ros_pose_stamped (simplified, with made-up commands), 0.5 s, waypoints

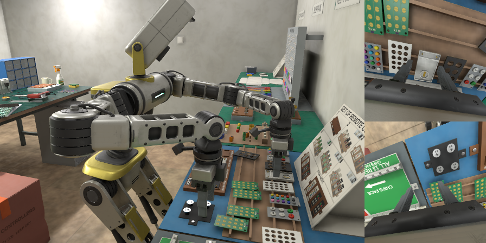R 369 -304 883, 0 0 -100, 1 100 0, 62. L 531 24 847, 0 0 -100, -7 100 0, 63. Base. Camera 518 -908 1300, -32 90 -30, 94 33 -1
right_pose: {position: {x: 0.3688, y: -0.3038, z: 0.8832}, orientation: {x: -0.004, y: -1.000, z: 0.000, w: 0.002}}
right_gripper: {position: 0.0622}
left_pose: {position: {x: 0.5309, y: 0.0243, z: 0.8469}, orientation: {x: 0.033, y: -0.999, z: -0.002, w: 0.002}}
left_gripper: {position: 0.0632}
base: {forward: 0.0000, left: 0.0000, turn_left: 0.000}

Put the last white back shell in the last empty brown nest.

right_pose: {position: {x: 0.3688, y: -0.3040, z: 0.8831}, orientation: {x: -0.004, y: -1.000, z: 0.000, w: 0.002}}
left_pose: {position: {x: 0.5447, y: 0.0314, z: 0.8433}, orientation: {x: 0.033, y: -0.999, z: -0.003, w: -0.001}}
base: {forward: 0.0001, left: 0.0000, turn_left: -0.001}
